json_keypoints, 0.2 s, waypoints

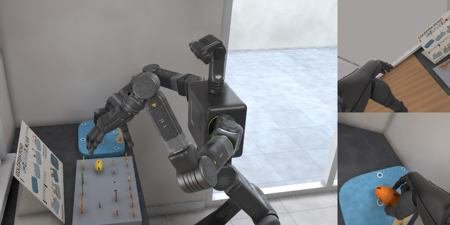R 468 -377 107, 3 0 -100, 57 -82 2, 28, tips 16 17 125, 15 76 125, 7 45 63, -10 43 56, -22 42 51. L 455 380 482, 0 0 -100, -100 0 0, 96, tips 15 12 123, 21 -106 124, 4 -106 125, -13 -107 122, -28 -104 102. Base. Camera 500 1346 1089, -20 -87 -46, -98 20 3
{"right": {"points": [464.3, -376.3, 226.6, 454.1, -356.8, 106.2, 481.3, -396.5, 107.1], "thumb": [15.7, 17.3, 124.6], "index": [15.2, 75.8, 125.3], "middle": [6.6, 45.1, 62.6], "ring": [-9.9, 42.9, 56.1], "little": [-22.0, 42.2, 50.7]}, "left": {"points": [455.1, 380.0, 602.0, 396.9, 379.6, 482.1, 512.9, 379.6, 481.9], "thumb": [15.1, 12.0, 123.1], "index": [21.1, -105.6, 124.2], "middle": [4.0, -106.2, 125.3], "ring": [-12.5, -106.9, 121.5], "little": [-28.1, -104.4, 102.2]}, "base": [0.0, 0.0, 0.000]}

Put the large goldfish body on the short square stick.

{"right": {"points": [465.1, -376.2, 241.6, 451.6, -353.2, 121.2, 483.7, -400.1, 122.1], "thumb": [15.8, 10.2, 124.6], "index": [15.2, 82.8, 125.3], "middle": [6.6, 44.1, 66.6], "ring": [-9.9, 41.4, 58.6], "little": [-21.5, 40.2, 52.7]}, "left": {"points": [455.3, 379.3, 602.1, 397.0, 379.0, 482.2, 513.0, 379.3, 482.0]}, "base": [-0.1, 0.0, 0.000]}
